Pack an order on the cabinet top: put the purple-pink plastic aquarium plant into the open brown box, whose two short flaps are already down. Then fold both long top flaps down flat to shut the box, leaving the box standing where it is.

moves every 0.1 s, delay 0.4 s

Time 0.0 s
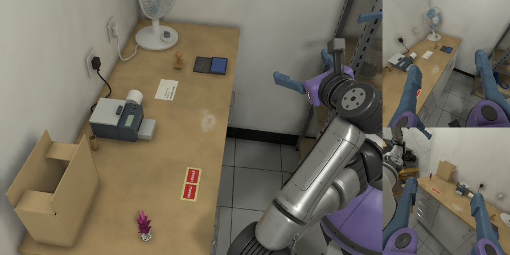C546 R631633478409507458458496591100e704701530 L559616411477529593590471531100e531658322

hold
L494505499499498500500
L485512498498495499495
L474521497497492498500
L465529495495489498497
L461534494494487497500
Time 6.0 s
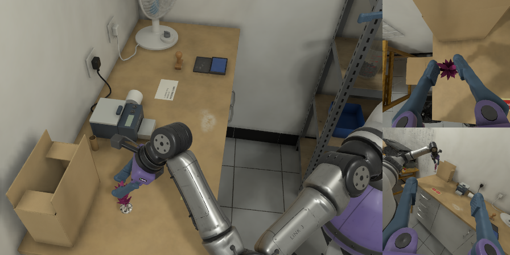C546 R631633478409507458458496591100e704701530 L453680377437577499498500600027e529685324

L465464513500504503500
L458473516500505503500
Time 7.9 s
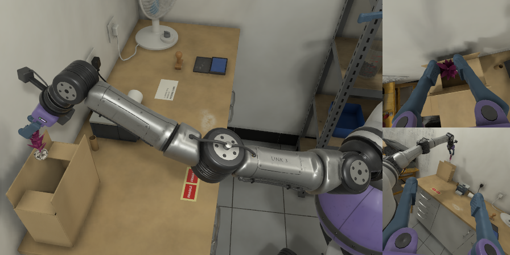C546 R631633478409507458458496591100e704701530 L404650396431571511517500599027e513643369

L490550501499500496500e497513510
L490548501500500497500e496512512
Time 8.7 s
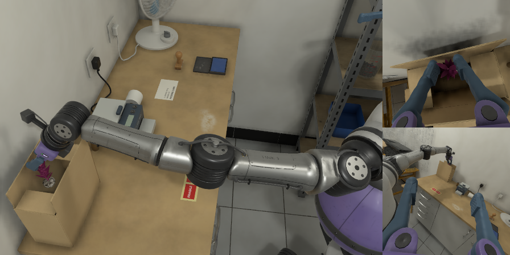C546 R631633478409507458458496591100e704701530 L398685397437577511516500599027e510654374

L504520499499500497500e499500504
L504520499499500497500e501500505
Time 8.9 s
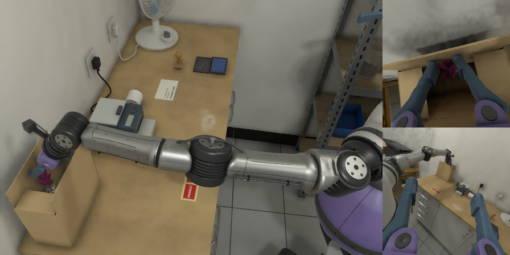C546 R630633478409507458458496591100e704700530 L396692397438578510516500599027e509655376

L505519500500500497500e500498508
L505518499500500497500e500498508
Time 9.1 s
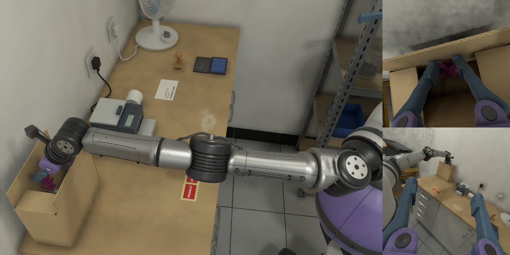C546 R631633478409507458458496591100e704701530 L397697397439579510517500599027e509655377

L504515499500500498500
L503511499500500499511
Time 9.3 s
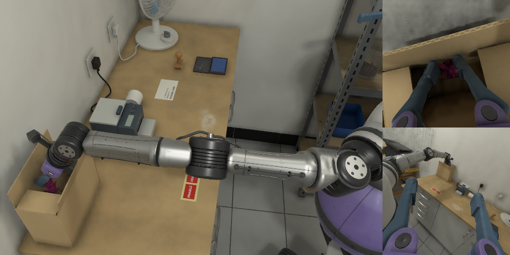C546 R631633478409507458458496591100e704701530 L398702397441580510517500599027e509656378

hold
hold
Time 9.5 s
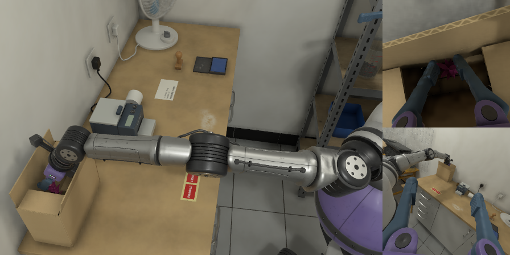C546 R631633478409507458458496591100e704701530 L399706397443582510517500599027e509655380

L501500500
hold
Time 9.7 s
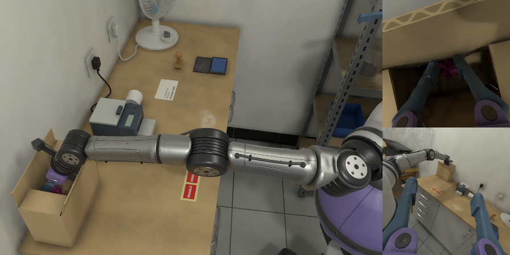C546 R631633478409507458458496591100e704701530 L400709397444582509517500599027e509655381

hold
hold
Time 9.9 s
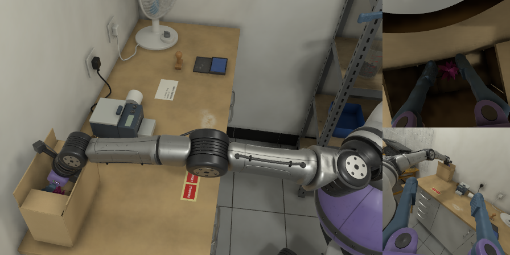C546 R631633478409507458458496591100e704701530 L400710396444582510517500599038e509655380

hold
L497491500500500501500
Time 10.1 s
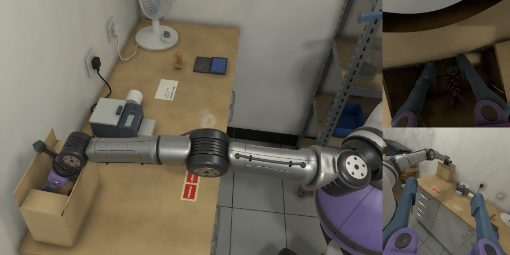C546 R631633478409507458458496591100e704701530 L400710397444582510517500599038e509655380

L495481501500500502500
L495476501500500503500
L496474501501500504500
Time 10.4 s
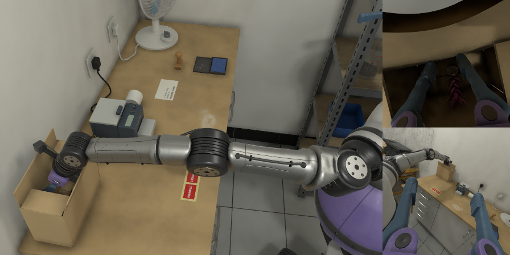C546 R631633478409507458458496591100e704701530 L400710396444583510517500599038e509654380

L497471501501500504500
L499466501501500504492
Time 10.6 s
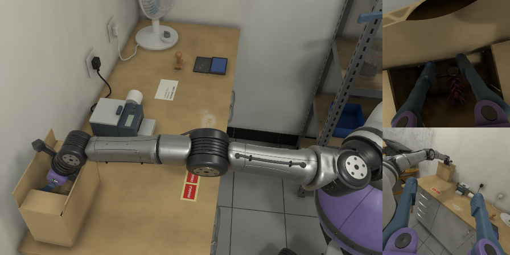C546 R631633478409507458458496591100e704701530 L399708396444582510517500599038e509655380

L504458500501500505500
L510454498501500505480
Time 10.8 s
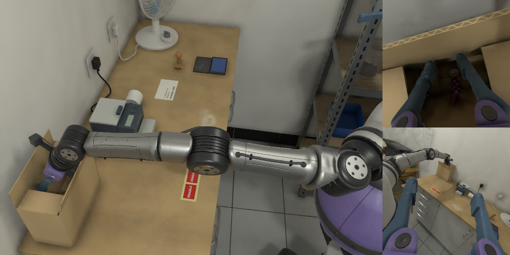C546 R631633478409507458458496591100e704701530 L398702397442581510517500599038e510654381

L520460497500500506500
L528472497500500506500
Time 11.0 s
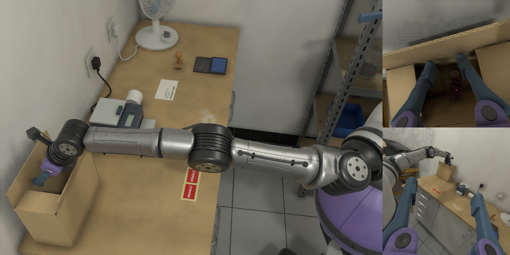C546 R631633478409507458458496591100e704701530 L398696397439579510517500599038e510650380

L535481496501500505491
L543490495501500505500
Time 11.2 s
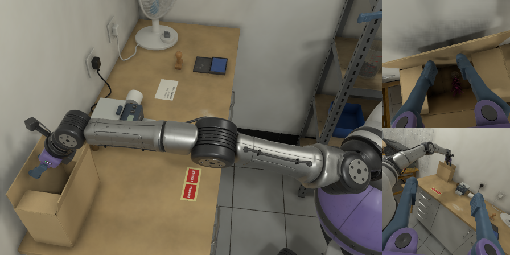C546 R630633478409507458458496591100e704701530 L399686397436576511517500599032e512644378

L546499494501500505497
L543508494501500505500e533469496
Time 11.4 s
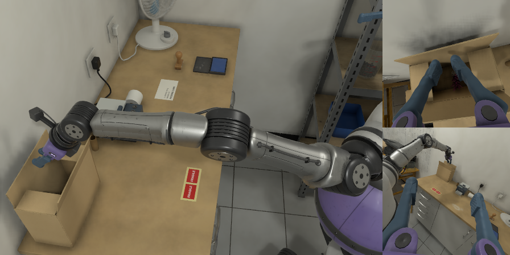C546 R631633478409507458458496591100e704701530 L404678396432573511517501599018e517633374

L533515496501500504500e523480500
L516517499500500503500e508492505
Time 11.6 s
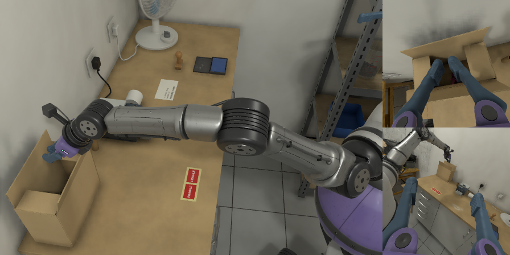C546 R631633478409507458458496591100e704701530 L412674395429570512517500599009e524622369

L503515501500500501500e499500506
Le497503503
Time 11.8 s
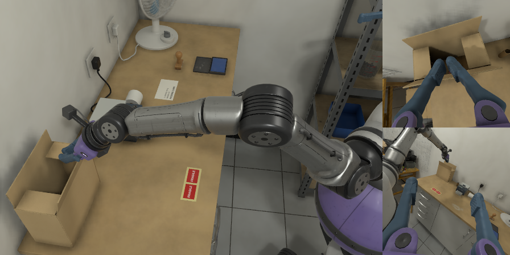C546 R631633478409507458458496591100e704701530 L422674393426566513517500599003e533612367

L500503500
L500500500500500500500
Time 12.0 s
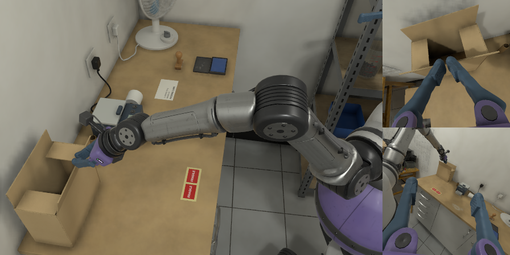C546 R631633478409507458458496591100e704701530 L428678392424563513517500599003e539607366

hold
L499500501
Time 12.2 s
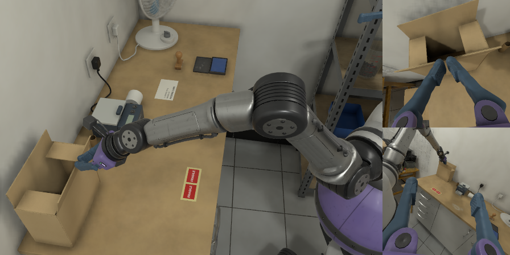C546 R631633478409507458458496591100e704701530 L428681393424563513517500599003e539607368

L496500501
L492501502
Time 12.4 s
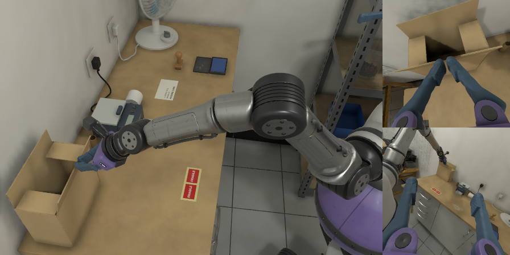C546 R631633478409507458458496591100e704701530 L428681392424563513517500599003e539607368

L490501502
L488500502
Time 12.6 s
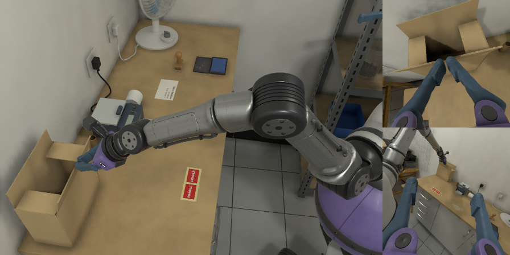C546 R631633478409507458458496591100e704701530 L428681393424563513517500599003e539607368

L486500502
L484501503
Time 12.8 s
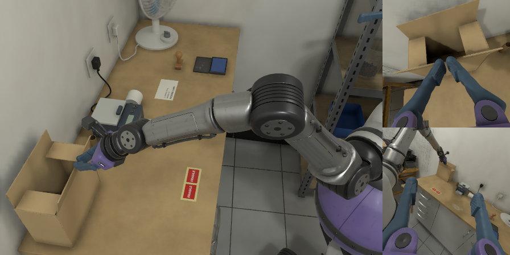C546 R631633478409507458458496591100e704701530 L427681393423563513517500599003e538608368

L484501503
L484503502
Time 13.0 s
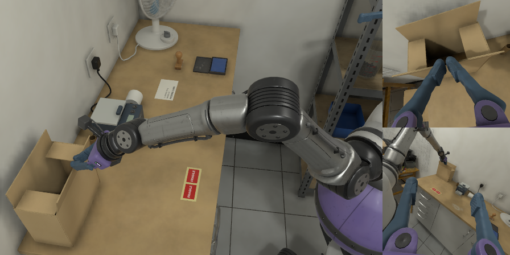C546 R631633478409507458458496591100e704701530 L425681393424563513517500599002e536609368

L483507502
L483512502
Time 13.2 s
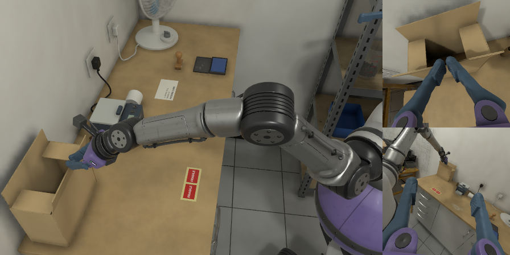C546 R631633478409507458458496591100e704701530 L422681394424563513517500599003e534611367

L485517502
L488521501
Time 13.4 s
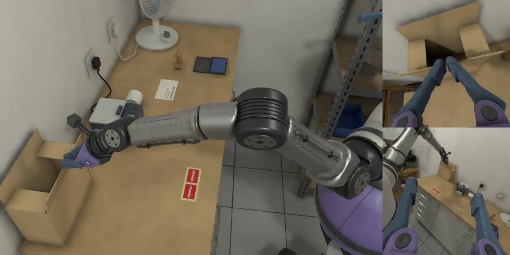C546 R631633478409507458458496591100e704701530 L418681395424563513517500599002e532614367

L491516501
L495511501
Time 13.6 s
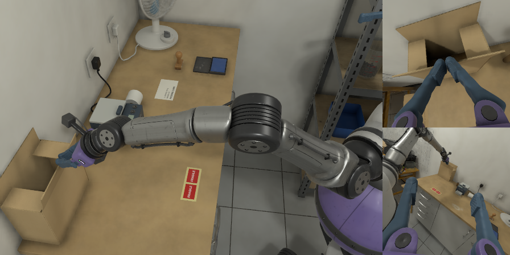C546 R631633478409507458458496591100e704701530 L415681395423562513517500599001e529617366

L497509501
L498509501
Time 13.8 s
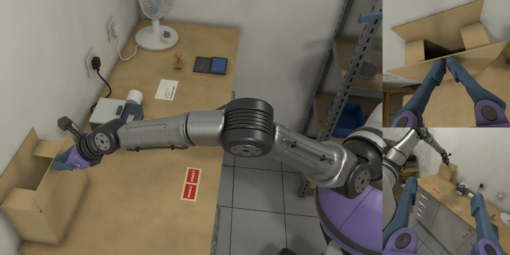C546 R631633478409507458458496591100e704701530 L411685396424563513517500599003e526620367

L499508500
L499504500
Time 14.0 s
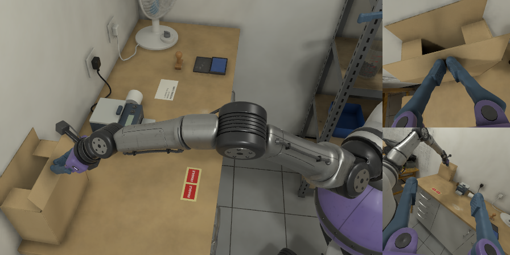C546 R631633478409507458458496591100e704701530 L410688396424563513517500599003e524623368

L497493500
L490479502500500501500
